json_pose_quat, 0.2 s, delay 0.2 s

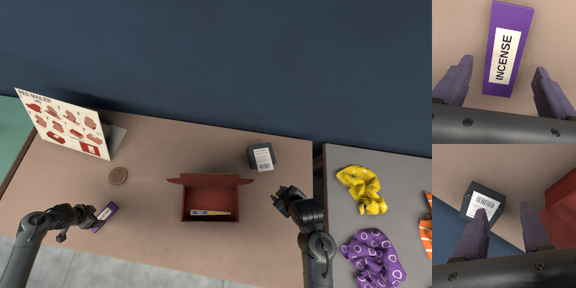R 308 -242 227, 36 4 -93, -67 71 -22, 40. L 229 535 60, 1 0 -100, 64 77 1, 75. Base. Head 0 69. Camera 216 0 994, 36 0 -93, 0 -100 0
{"right": {"position": [0.308, -0.242, 0.227], "rotation": [0.177, -0.379, 0.907, -0.050], "gripper": 0.040}, "left": {"position": [0.229, 0.535, 0.060], "rotation": [0.003, 0.340, 0.941, 0.002], "gripper": 0.075}, "base": [0.000, 0.000, 0.000], "head": [0.001, 1.200]}

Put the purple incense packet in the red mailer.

{"right": {"position": [0.309, -0.241, 0.227]}, "left": {"position": [0.229, 0.535, 0.050], "rotation": [0.003, 0.338, 0.941, 0.003]}}
